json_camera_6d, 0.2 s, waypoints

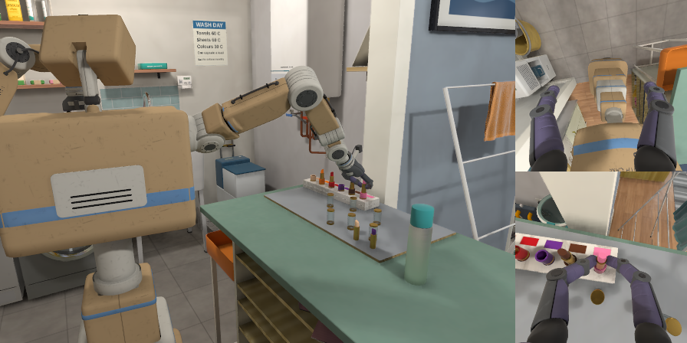R 379 50 1284, 57 53 63, 64 20 -75, 9, tips 0 -13 144, 0 13 146. L -606 -114 1244, 2 96 27, 93 -12 34, 126, tips 0 75 146, 0 -74 147. Base. Camera 501, -2 -96 -27
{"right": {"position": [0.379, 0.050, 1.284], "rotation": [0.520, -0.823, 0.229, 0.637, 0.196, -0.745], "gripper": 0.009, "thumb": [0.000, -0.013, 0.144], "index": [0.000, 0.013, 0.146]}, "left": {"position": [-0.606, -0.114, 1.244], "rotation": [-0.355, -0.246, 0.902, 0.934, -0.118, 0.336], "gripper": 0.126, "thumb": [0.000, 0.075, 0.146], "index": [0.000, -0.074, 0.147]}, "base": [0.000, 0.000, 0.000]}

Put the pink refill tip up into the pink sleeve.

{"right": {"position": [0.378, 0.065, 1.288], "rotation": [0.530, -0.812, 0.245, 0.639, 0.192, -0.744], "gripper": 0.000, "thumb": [0.000, 0.007, 0.135], "index": [0.000, -0.019, 0.128]}, "left": {"position": [-0.604, -0.114, 1.245], "rotation": [-0.355, -0.247, 0.901, 0.934, -0.118, 0.336], "gripper": 0.126, "thumb": [0.000, 0.075, 0.146], "index": [0.000, -0.074, 0.147]}, "base": [0.000, 0.000, 0.001]}
